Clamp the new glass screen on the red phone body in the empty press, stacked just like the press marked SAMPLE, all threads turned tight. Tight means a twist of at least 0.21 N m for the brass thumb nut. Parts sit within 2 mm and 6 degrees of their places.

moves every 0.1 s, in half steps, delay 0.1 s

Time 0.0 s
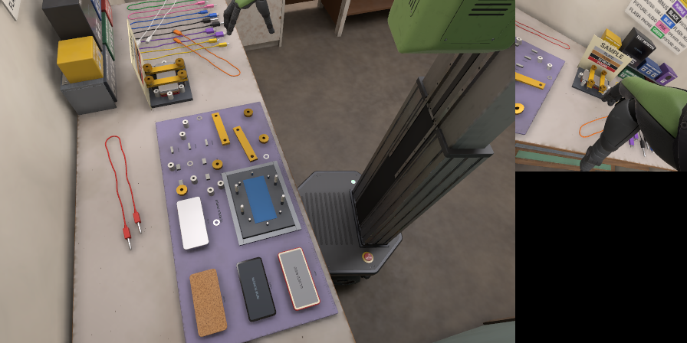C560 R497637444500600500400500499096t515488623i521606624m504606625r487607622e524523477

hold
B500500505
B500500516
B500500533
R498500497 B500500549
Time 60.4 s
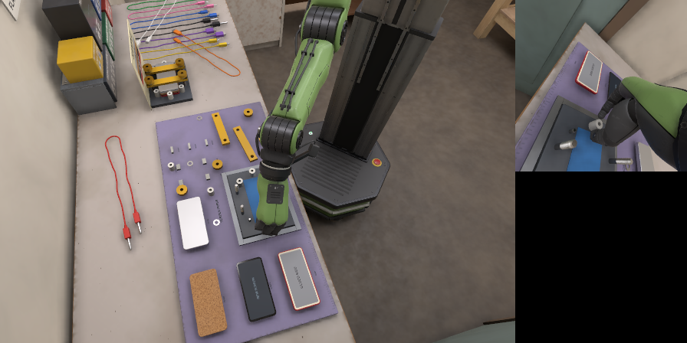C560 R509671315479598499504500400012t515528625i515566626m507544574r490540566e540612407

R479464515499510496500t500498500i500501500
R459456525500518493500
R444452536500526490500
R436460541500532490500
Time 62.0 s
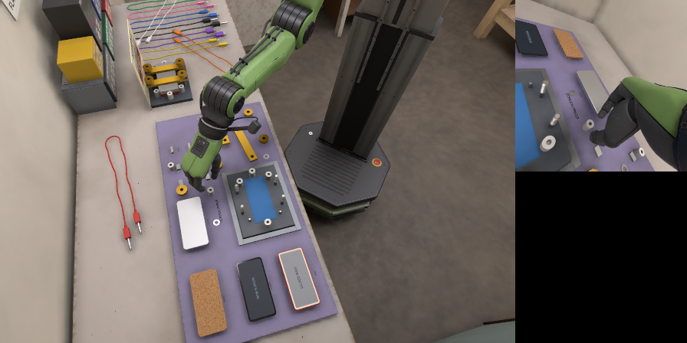C560 R472668340500600500440500420014t515526625i515567626m507543574r490540566e524620423

hold
hold
R503508493500498500500
R505516489
R507524488500498500500
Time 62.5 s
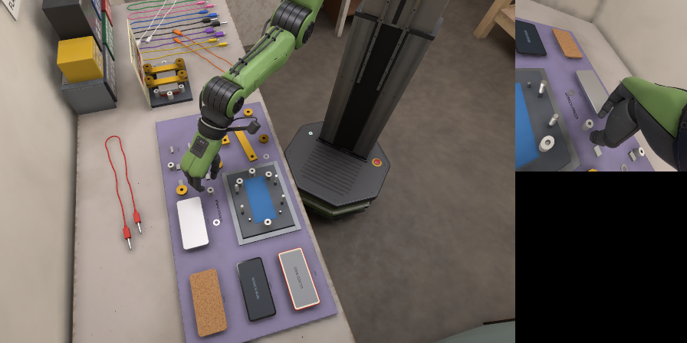C560 R472668340500600500440500420014t515526625i515567626m507543574r490540566e524619422

R504526492500498500500
R502524496
R500518500
R500510500
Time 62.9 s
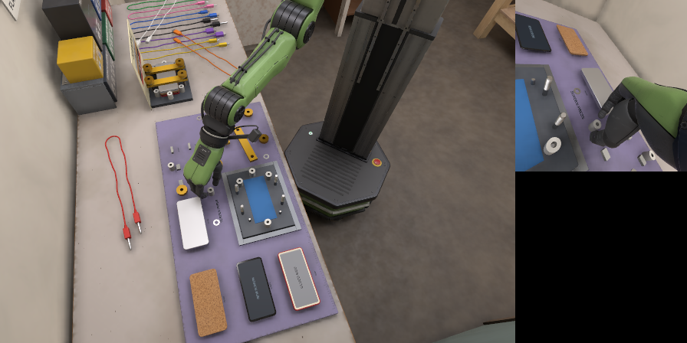C560 R473673338500600500441501419014t515526625i515567626m507543574r490540566e524618421

hold
hold
Rt500506500i500494500
Rt500507500
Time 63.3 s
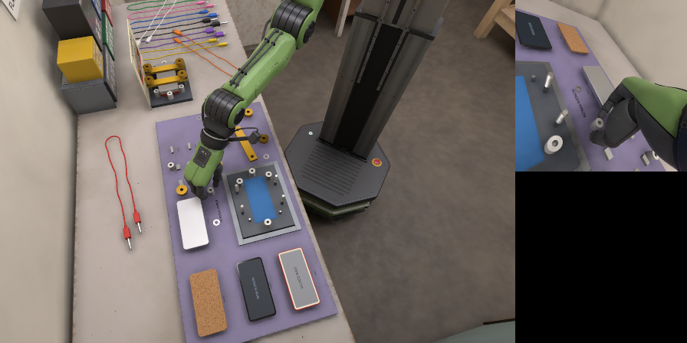C560 R473675338500600500441500419014t515526625i515567626m507543574r490540566e524618421

Rt500507500i501493500
Rt500506500i501493500
Rt500506500i501493500
Rt500503499i500496499
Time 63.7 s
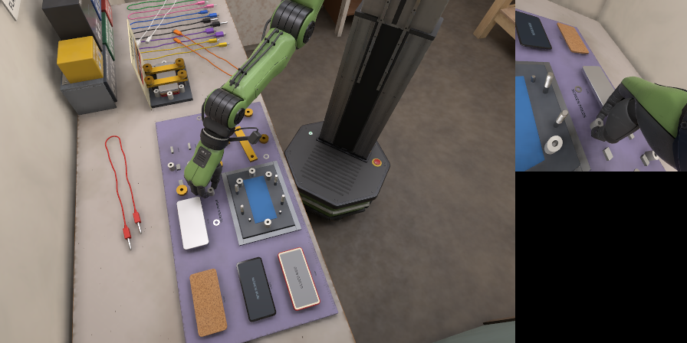C560 R473675338500600500441500419004t515533625i516560626m507543574r490540566e524618421

Rt501507497i501493497m500500498r500500498
Rm500500497r500500497
Rt501510498i502491498m500500497
Ri501491498m500500497r500500497
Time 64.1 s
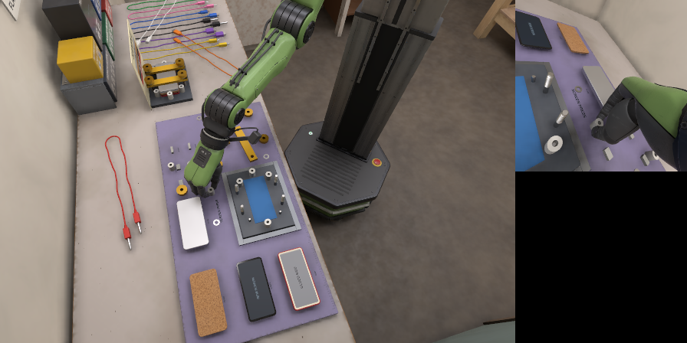C560 R473675338500600500441500419003t515533624i516559626m507544572r490540564e524618421

hold
Rm500500497r500500497
hold
Rm500500497r500501498
R500492500
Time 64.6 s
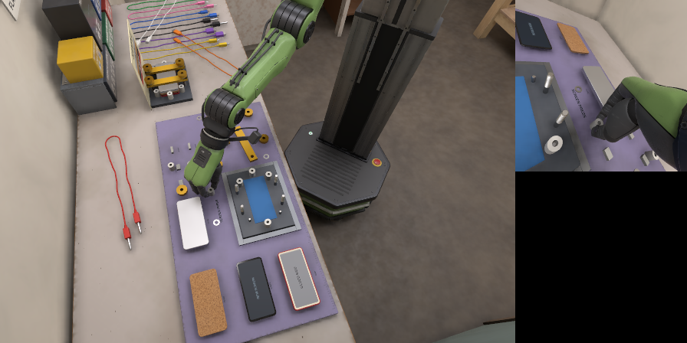C560 R473675338500600500441500419002t515534625i516559626m507544569r490540560e524618421

R502482499
R510464493500496500500
R520448484500494500500
R537430470500488500500
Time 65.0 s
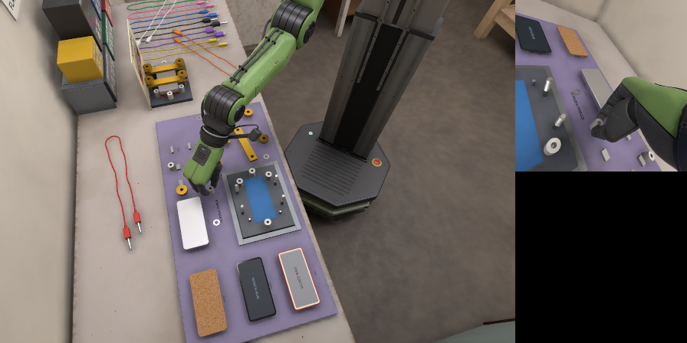C560 R474671337500600500442500419002t515534625i516559626m507544567r490541559e524618421

R553426457500482500500
R571444444500476500500
R580474436500472500500
R578512437500474500500
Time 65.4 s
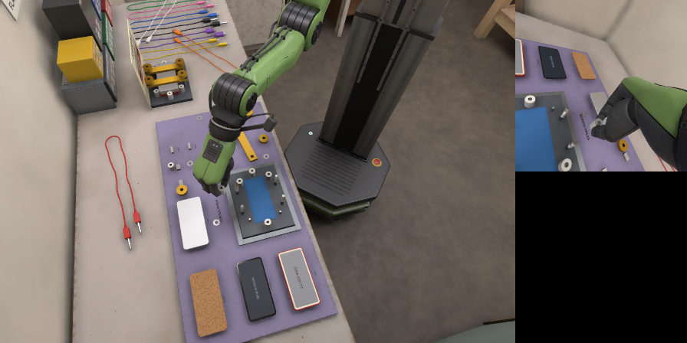C560 R484658329500600500452500412002t515534625i516559626m507544567r490541559e528616416

R568540447500480500500
R545554467500488500500
R523548484500494500500
R508528494
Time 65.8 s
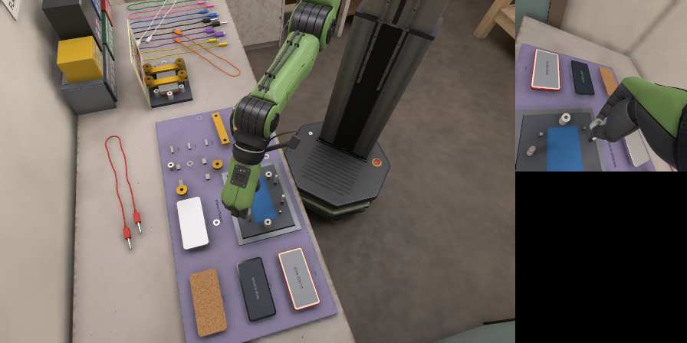C560 R497664319500600500465500406002t515534625i516559626m507544567r490541559e533611409

R502510499
hold
hold
R500504500
R500506500
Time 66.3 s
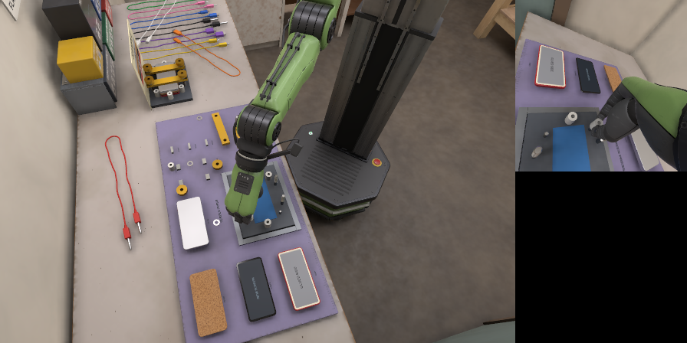C560 R498667318500600500466500406002t515534625i516559626m507544567r490541559e533610408

R500506500
R500504500
R500504500
R500504500
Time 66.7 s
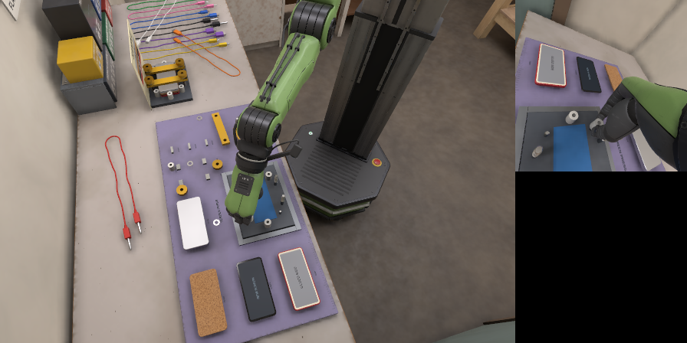C560 R498668318500600500466500406002t515534625i516559626m507544567r490541559e533610408

R500506500
R500506500
R500506500
R500508500
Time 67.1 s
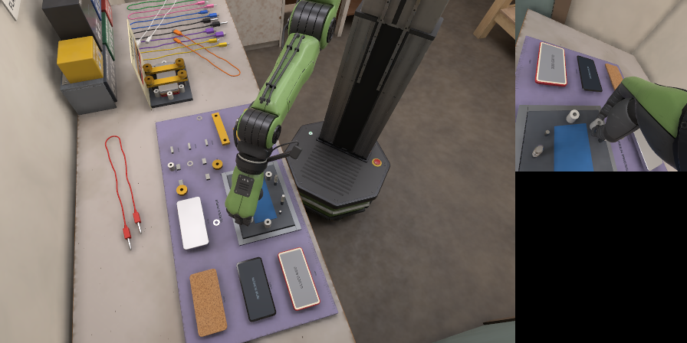C560 R498670318500600500466500406002t515534625i516559626m507544567r490541559e533609407

R498510501
R497510499500502500500
hold
R500502500
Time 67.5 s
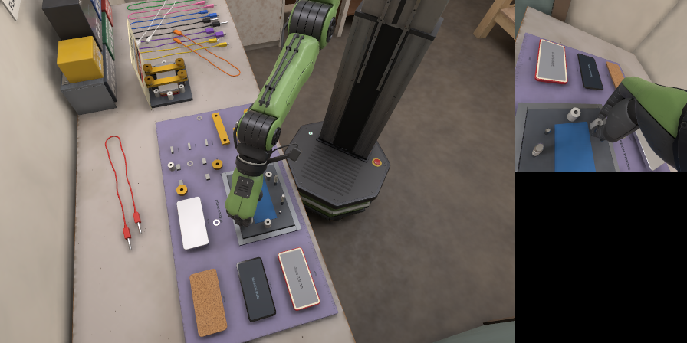C560 R498672318500600500466500406002t515534625i516559626m507544567r490541559e532609407

hold
hold
Rt500507498i501494498
Rt500502499i500498499
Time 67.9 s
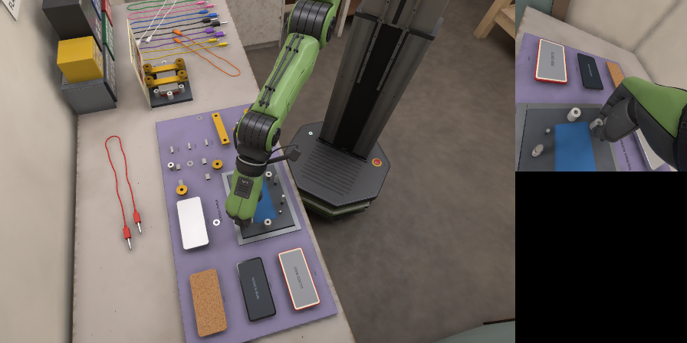C560 R498672318500600500465500406003t515533625i516559626m507544567r490541559e532609407

Rt500499500i500501500
Rt500498500i500502500
Rt500497500i500503500
Rt500496500i499504500
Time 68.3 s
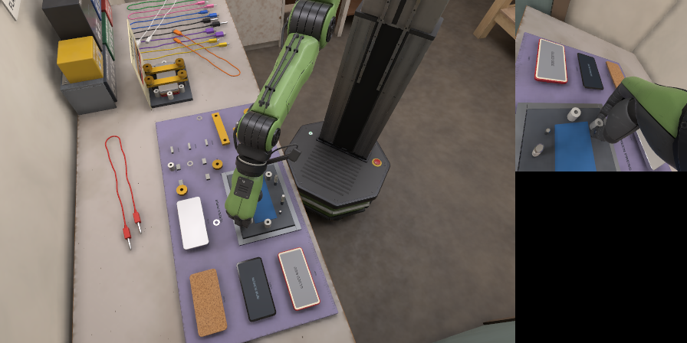C560 R498672318500600500465500406005t515531625i516560626m507544567r490541559e532609407

Rt500494499i499507499m500500502r500499503
Rt500497499i499505499m500499504r500499505
Rm500498504r500499505
Rt500501500i500501500m500499504r500500504
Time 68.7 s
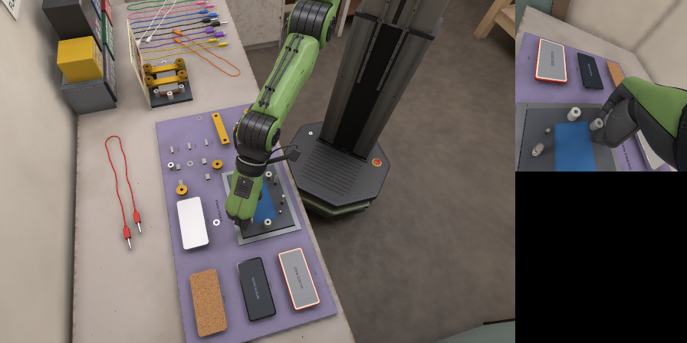C560 R498672318500600500465500406013t515527625i515566625m507543570r490540563e532609407

Ri500499500
hold
Ri500499500m499501501
Rm499501501
hold
R500498500m500501501
R500492500
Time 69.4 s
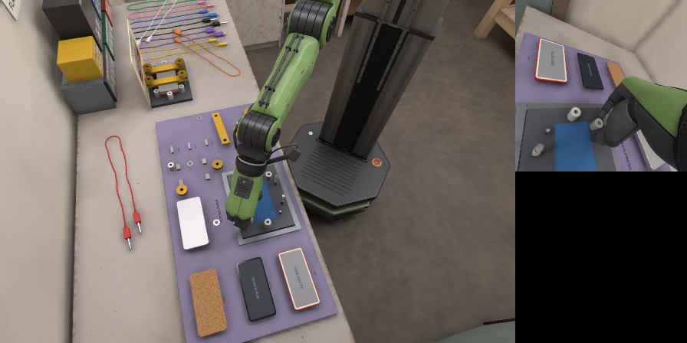C560 R498672318500600500465500406012t515528625i515566625m506543573r490540566e532609407

R500484500
R500468500
R497454502t500498500i500502500
R476452519500506500500
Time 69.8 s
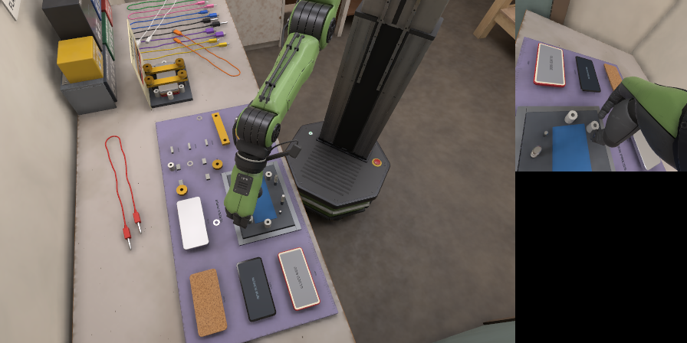C560 R497667318500600500466500406012t515528625i515566625m506543574r490540566e533610408

R451460538500514500500i500501500
R431476555500522500500
R419490563500526500500
R416500565502528499500
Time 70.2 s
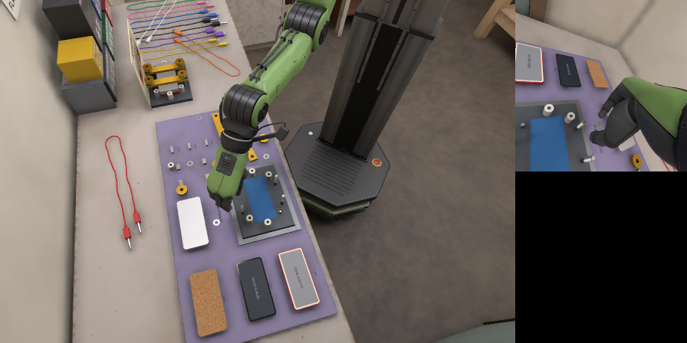C560 R487660326500600500455500411015t515526625i515568625m506544574r490540566e530614413

R416500565500530500500
R416500565500530500500
R417504566500530500500
R416510565500528500500
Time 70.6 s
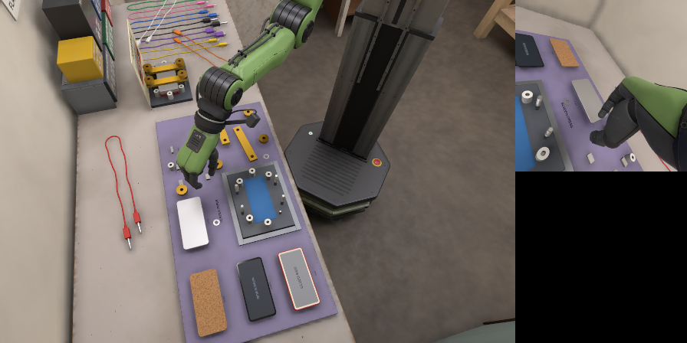C560 R470660340500600500437500422015t515526625i515568625m506544574r490540566e523618421

R416518565501528502500
R421526561501526502500
R427530557500524500500
R441528548500520500500
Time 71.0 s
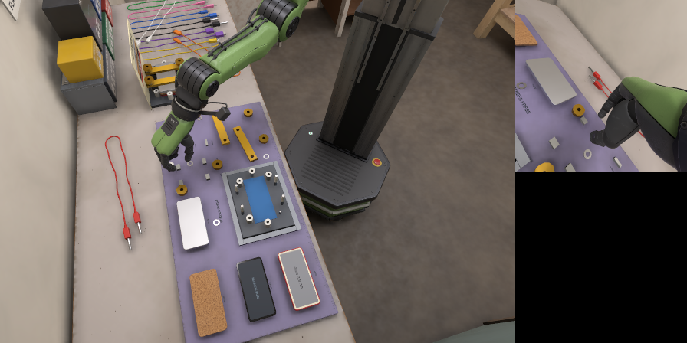C560 R453664352500600500423500436015t515526625i515568625m506544574r490540566e515618428

R454520536500514500500
R475510520500508500500
hold
hold
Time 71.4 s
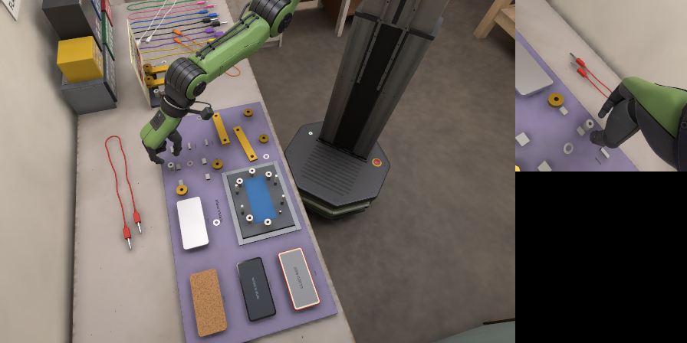C560 R445668358500600500418500443015t515526625i515568625m506544574r490540566e511616431

hold
hold
R501508494500498500500
R502516489500496500500
R503522486500494500500
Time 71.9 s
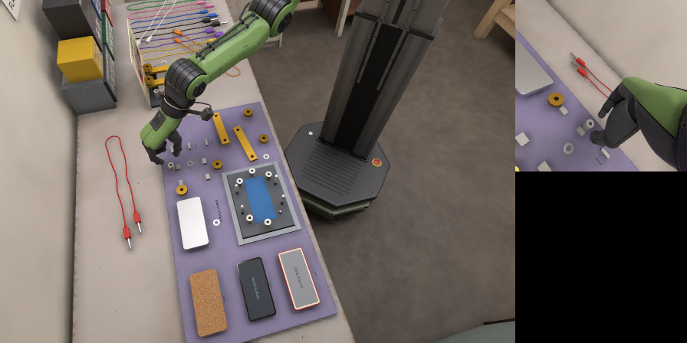C560 R446669358500600500418500442015t515526625i515568625m506544574r490540566e511616431

R502524492
R501524497
R500518500500498500500
R500510500
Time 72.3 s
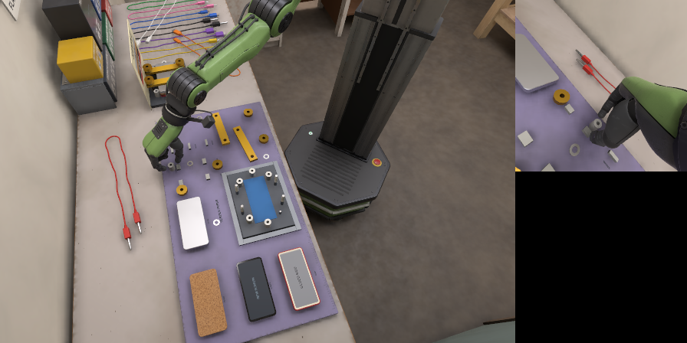C560 R446674356500600500420500440015t515526625i515568625m506544574r490540566e511615428

hold
hold
Rt500506500i500496500
Ri500495500
Rt500506500i500495500
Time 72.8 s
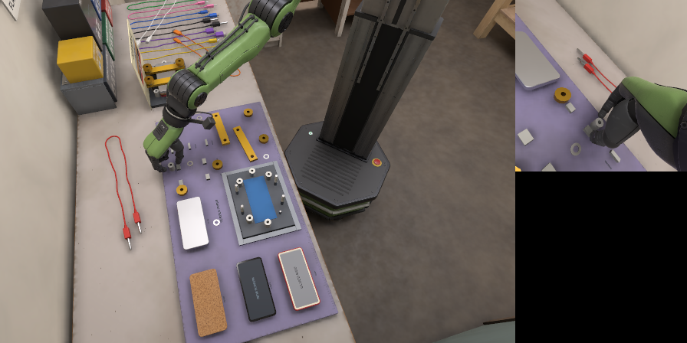C560 R446675356500600500420500440014t515527625i515567625m506544574r490540566e511614428

Rt500506500i500495500
Rt500506500i500495500
Rt501506499i501495500
Rt501504499i500498500
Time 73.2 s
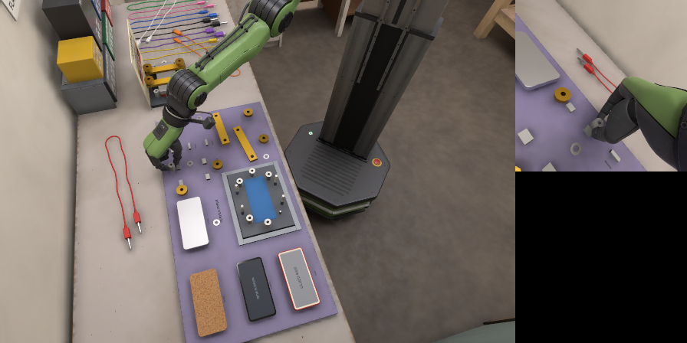C560 R446675357500600500420500440004t514533625i515561626m506544574r490540566e511614428

Rt502507498i501495498m500500499r500500499
Rt502508498i501493498m500500497r500500497
Rt502509498i501493498
Rm500500497r500500497
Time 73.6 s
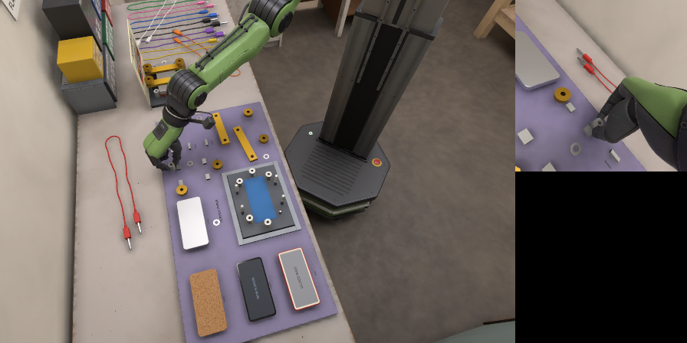C560 R446675357500600500420500440003t514534625i516560626m506544573r490540565e511614428

Rt502507498i501495498m500500497r500500497
Rm500500497r500501498
hold
Ri500495499
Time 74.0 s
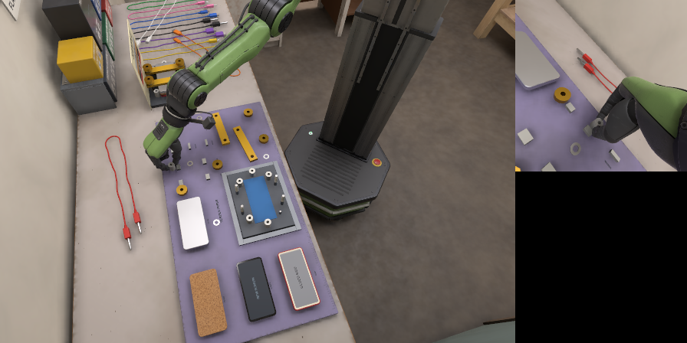C560 R446675357500600500420500440003t514534625i516559625m506544569r490541561e511614428

hold
R501498497
hold
hold
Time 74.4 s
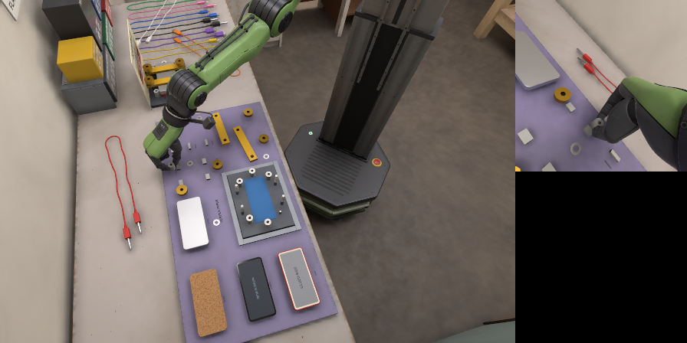C560 R446675357500600500420500440003t514534625i516560626m506544568r490541561e511614428

hold
R501490497
R502478499500502500500
R500458500t503508498i501494498
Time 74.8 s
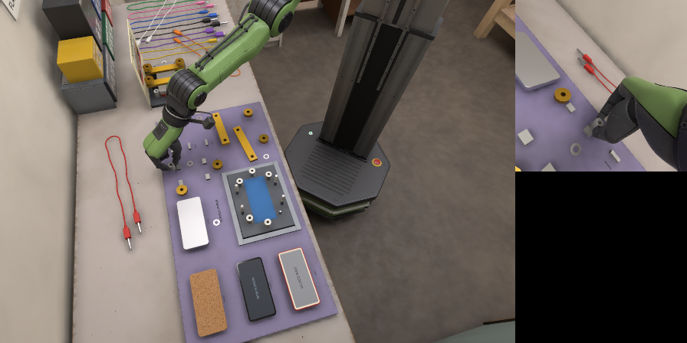C560 R446674356500600500420500440003t514534625i516560626m506544568r490541561e511614428

R499442503500504500500t501506498
R500424500
R501422502500502500500t500506499
R500446500
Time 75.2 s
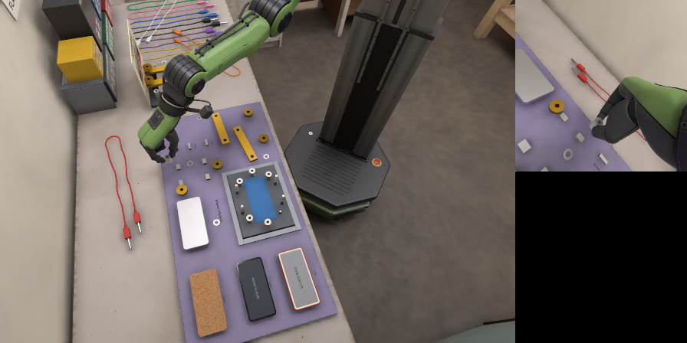C560 R446663356500600500419500442003t515534624i516560626m506544568r490541561e510615429

hold
R500500500502500499500
hold
B500500501
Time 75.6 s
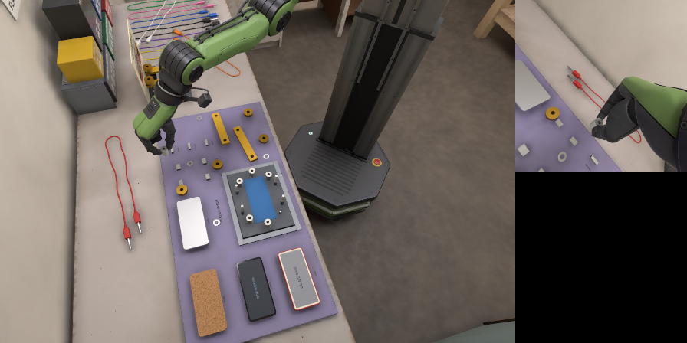C560 R446656356500600500418500442003t515534625i516560626m506544568r490541561e510615429

B498500506
B495500517
B492500531
R504498499 B489499546
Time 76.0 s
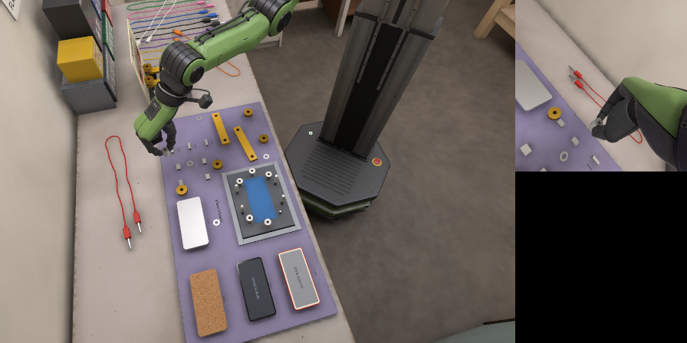C560 R447656355500600501419500441003t515534625i516560626m506544568r490541561e510614429

B485499557
R503498498 B482499567
B480498577
R502498499 B479498585
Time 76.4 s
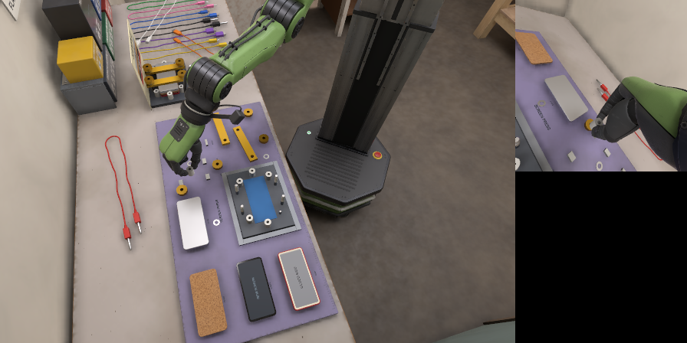C560 R466656340500600501428500431003t515534625i516560626m506544568r490541561e519614422

B477498589
B476497591
B476497592
B477497589
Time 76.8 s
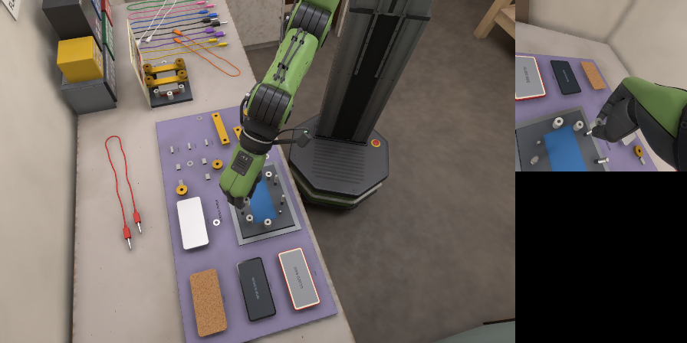C560 R501656320500600501445500417003t515534625i516560626m506544568r490541561e534614412

B478497583
R500502500500500500500 B480497576
B482498566
R500500500 B485498555
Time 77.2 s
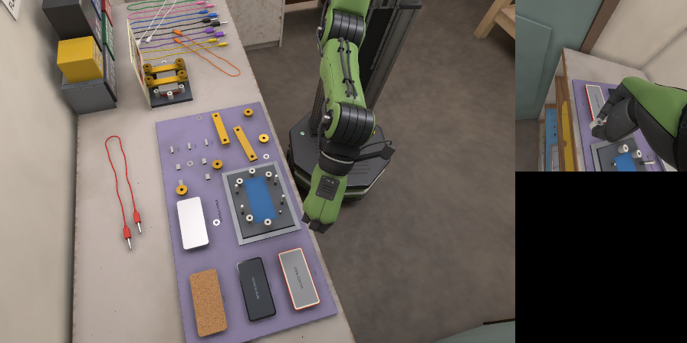C560 R540656309500600500465500406003t515534625i516560626m506544568r490541561e552614405

R498500501 B488498543
R497500499 B491498531
B495499516
R497500499
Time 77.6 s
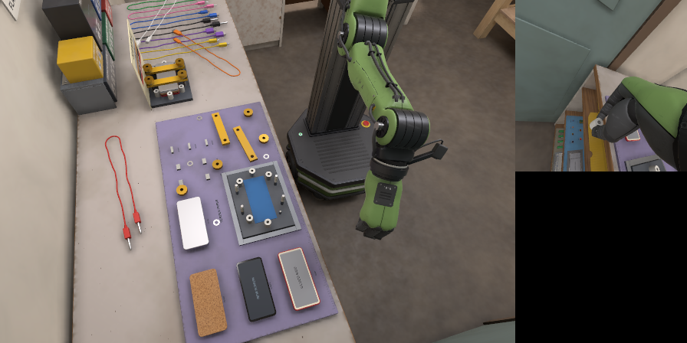C560 R564656307499600500478500402003t515534625i516560626m506544568r490541561e562614403

hold
hold
hold
hold
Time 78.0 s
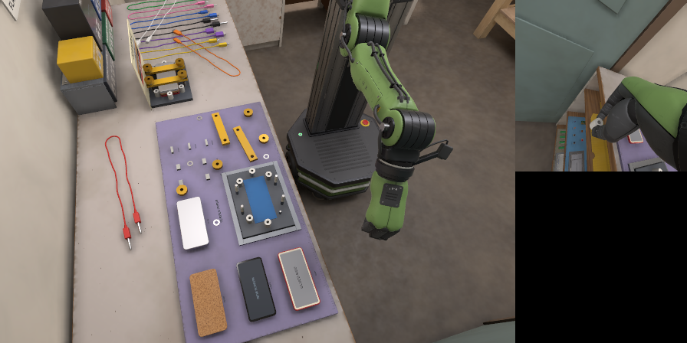C560 R565656306499600500479500402003t515534625i516560626m506544568r490541561e563614403

hold
hold
R492500503500502500500 B500500500
R483500507500506500500
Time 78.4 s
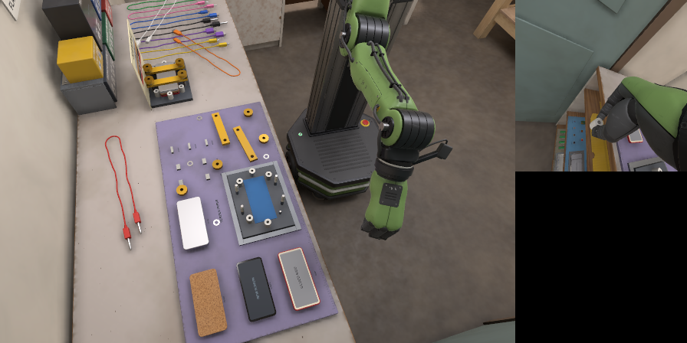C560 R565656306499600500479500402003t515534625i516560626m506544568r490541561e563614403

R467498513500510500500
R452498516500516500500
R431502523500524500500
R414506530500530500500
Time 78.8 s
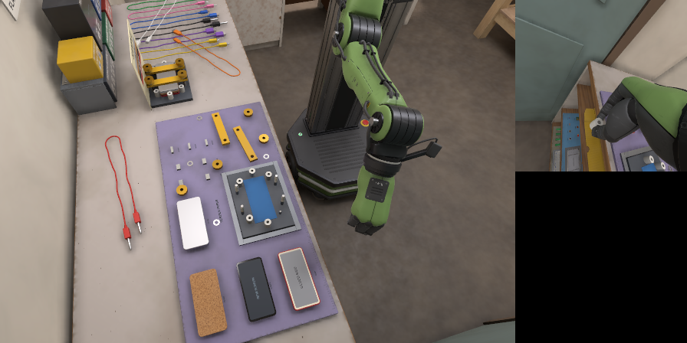C560 R557656309500600500470500405003t515534625i516560626m506544568r490541561e559616405

R404510534500532500500
R402514533500534500500
R400518534500534500500
R403522535500534500500
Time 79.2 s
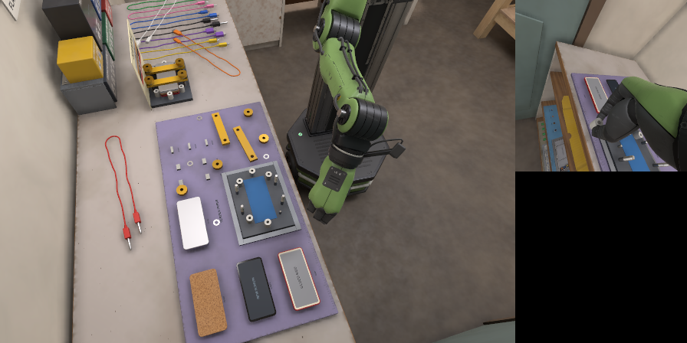C560 R537658316500600500448500414003t515534625i516560626m506544568r490541561e549618410

R407528534500532500500
R415530529500528500500
R437532521500520500500
R463528513500510500500
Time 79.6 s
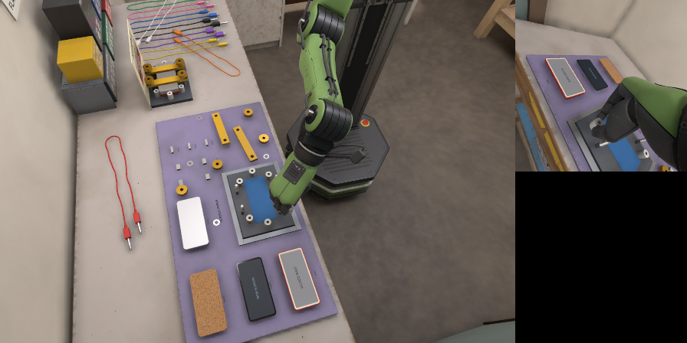C560 R519664322500600500431500428003t515534625i516560626m506544568r490541561e540618414

R484518509
hold
hold
R500498500500500500500
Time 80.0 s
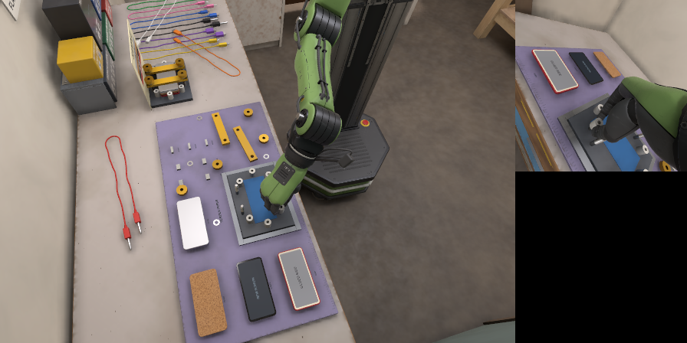C560 R516667323500600500429500429003t515534625i516560626m506544568r490541561e538618415

R500500500
Rt500507498
hold
R501502502
R500504500
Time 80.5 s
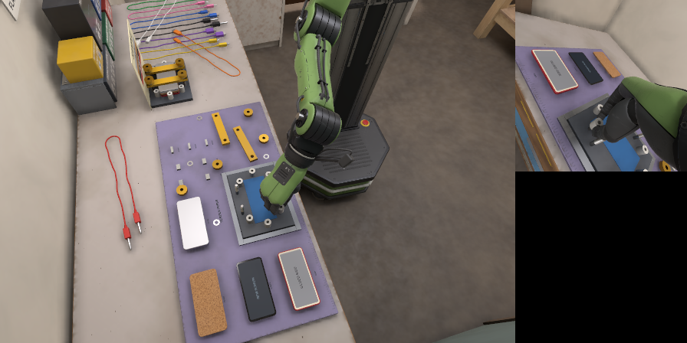C560 R516667323500600500429500429002t514534625i516560626m506544568r490541561e538617415

R500506500500498500500
R502506499
R503506501
R500506500
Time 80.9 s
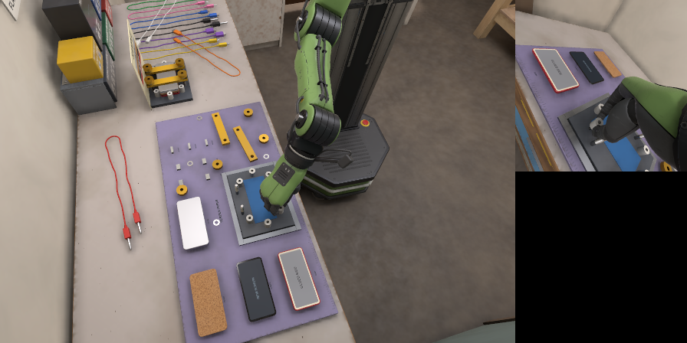C560 R516668323500600500430500429002t514534625i516560626m506544568r490541561e538618415

R498506501
R500506500
R500508500500498500500
R500510500
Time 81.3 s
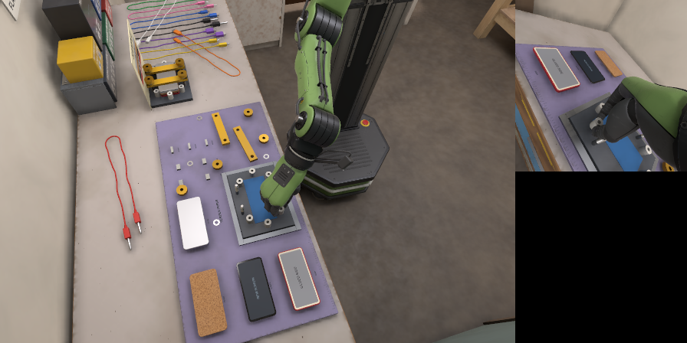C560 R516669323500600500430500429002t515534625i516560626m506544568r490541561e538618415

R501510502500498500500
R501510502
hold
R500504500
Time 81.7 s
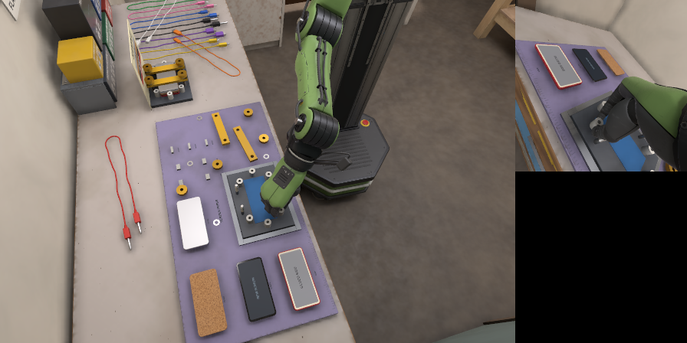C560 R516671323500600500431500428002t515534625i516560626m506544568r490541561e539618415

hold
hold
R500500500t499504499i501496499
Rt499502500i500498500
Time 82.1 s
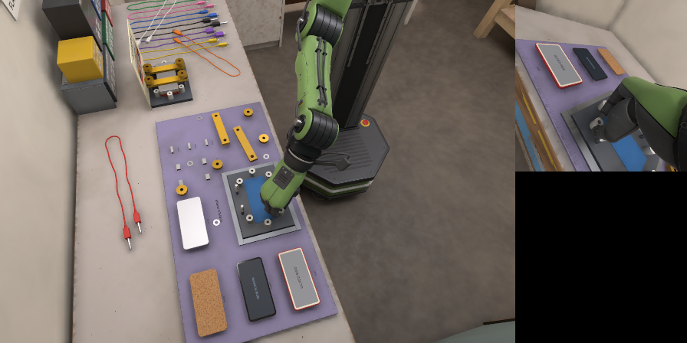C560 R516672323500600500431500428002t515534625i516560626m506544568r490541561e539618415

Rt500499500i500501500
Rt500498500i499502500
Rt500497500i499503500
Rt500495500i500504500
